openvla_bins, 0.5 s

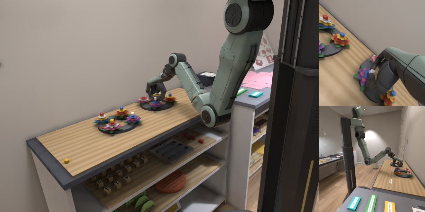R -19 -36 1314, 1 91 40, -79 -24 57, 4, tips 22 39 128, 24 71 130, 8 54 76, -14 51 67. Base. Camera 514, -6 -93 -37

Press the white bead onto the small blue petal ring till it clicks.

129 135 131 128 128 128 0 128 128 128 128 128 128 128 128 128 128 128 128 128 128 128
